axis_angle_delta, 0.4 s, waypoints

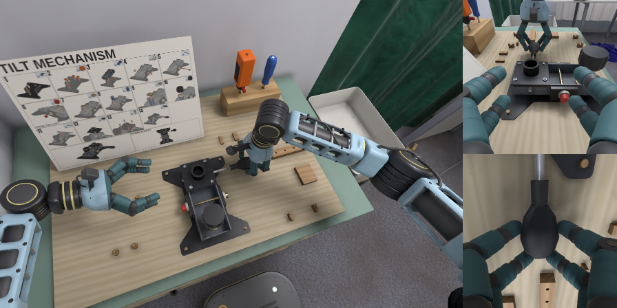R 520 -47 50, 4 2 -100, 100 1 4, 35, tips 19 -25 130, 19 26 131, -19 14 129, -19 -15 129. L 500 237 140, 0 -96 -27, -100 0 0, 70, tips 19 43 131, 19 -43 131, -19 -43 131, -19 42 131. Base. Camera 253 182 692, 42 -25 -87, -33 -94 11

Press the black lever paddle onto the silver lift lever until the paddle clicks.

right position: 0.0 -0.1 -0.1; rotation: 0.26 0.81 -0.52 0.3; gripper: 4.6; thumb: -0.1 -0.6 0.1; index: 0.0 0.5 0.0; middle: 0.0 1.7 0.2; ring: 0.0 -1.6 0.2
left position: 0.0 0.0 0.0; rotation: 0.35 0.92 0.15 0.4; gripper: 7.0; thumb: 0.0 0.0 0.0; index: 0.0 0.0 0.0; middle: 0.0 0.0 0.0; ring: 0.0 0.0 0.0
base: 0.0 0.0 0.0
